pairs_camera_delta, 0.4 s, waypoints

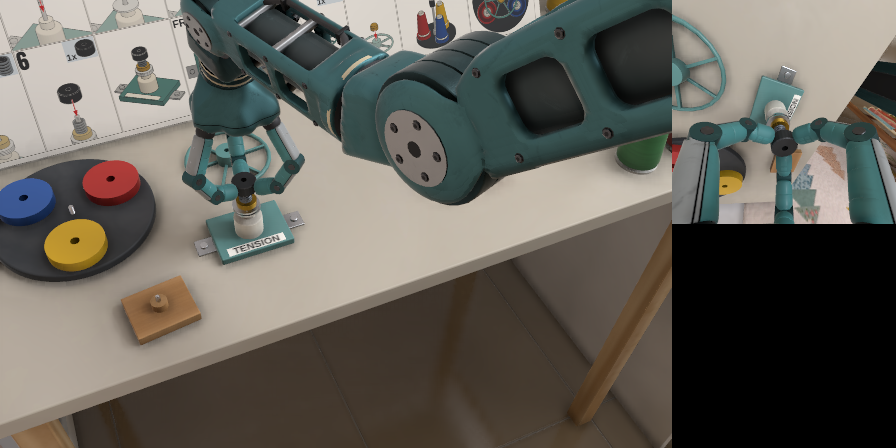R -102 -36 801, 4 81 58, 25 55 -80, 24, tips 0 -20 135, 17 10 136, -18 10 136. Camera 648, 1 -67 -74

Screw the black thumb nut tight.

position x=-3 y=+0 z=-1 rotation rx=-0.8 ry=+29.5 rz=+32.4 grip=-16 thumb thumb_x=+0 thumb_y=+5 thumb_z=-3 index index_x=-9 index_y=-5 index_z=-6 middle middle_x=+9 middle_y=-6 middle_z=-5
